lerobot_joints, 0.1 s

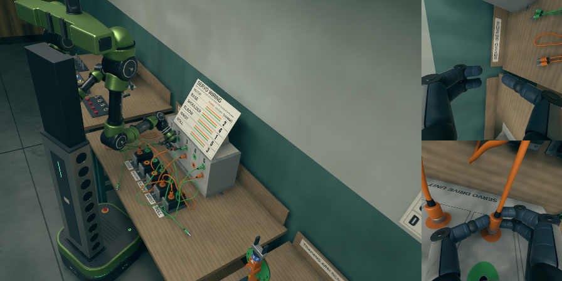R joints -5 -17 104 -51 -85 -74, 395 -304 122, 22 -17 -96, 7 99 -16, 9, tips 0 -10 126, 12 18 129, -12 16 132. L joints 6 -17 132 18 -97 -33, 466 148 323, 74 -51 -44, -41 19 -89, 30, tips 0 24 130, 12 -23 130, -12 -23 131. Torso joints 824. Base. Camera -803 -1290 1359, 69 42 -59, 59 -80 11
{"right_j1.pos": -5.0, "right_j2.pos": -16.5, "right_j3.pos": 104.4, "right_j4.pos": -50.6, "right_j5.pos": -85.1, "right_j6.pos": -73.9, "right_grip.pos": 7, "right_thumb_x.pos": 0.0, "right_thumb_y.pos": -9.6, "right_thumb_z.pos": 126.0, "right_index_x.pos": 11.5, "right_index_y.pos": 17.8, "right_index_z.pos": 128.9, "right_middle_x.pos": -11.5, "right_middle_y.pos": 16.1, "right_middle_z.pos": 131.5, "left_j1.pos": 6.1, "left_j2.pos": -17.4, "left_j3.pos": 131.9, "left_j4.pos": 17.7, "left_j5.pos": -97.5, "left_j6.pos": -32.9, "left_grip.pos": 24, "left_thumb_x.pos": 0.0, "left_thumb_y.pos": 24.3, "left_thumb_z.pos": 129.8, "left_index_x.pos": 11.5, "left_index_y.pos": -22.7, "left_index_z.pos": 130.4, "left_middle_x.pos": -11.5, "left_middle_y.pos": -23.0, "left_middle_z.pos": 130.5, "t1.pos": 824.0, "forward.pos": 0.0, "left.pos": 0.0, "turn_left.pos": 0.0}

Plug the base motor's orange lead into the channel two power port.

{"right_j1.pos": -4.8, "right_j2.pos": -16.3, "right_j3.pos": 104.3, "right_j4.pos": -50.6, "right_j5.pos": -85.0, "right_j6.pos": -74.0, "right_grip.pos": 0, "right_thumb_x.pos": 0.0, "right_thumb_y.pos": 6.0, "right_thumb_z.pos": 114.3, "right_index_x.pos": 11.5, "right_index_y.pos": 4.8, "right_index_z.pos": 122.9, "right_middle_x.pos": -11.5, "right_middle_y.pos": -3.9, "right_middle_z.pos": 120.5, "left_j1.pos": 6.1, "left_j2.pos": -17.3, "left_j3.pos": 131.9, "left_j4.pos": 17.6, "left_j5.pos": -97.5, "left_j6.pos": -32.8, "left_grip.pos": 24, "left_thumb_x.pos": 0.0, "left_thumb_y.pos": 24.1, "left_thumb_z.pos": 129.7, "left_index_x.pos": 11.5, "left_index_y.pos": -22.6, "left_index_z.pos": 130.5, "left_middle_x.pos": -11.5, "left_middle_y.pos": -22.9, "left_middle_z.pos": 130.6, "t1.pos": 824.0, "forward.pos": 0.2, "left.pos": 0.1, "turn_left.pos": 0.0}
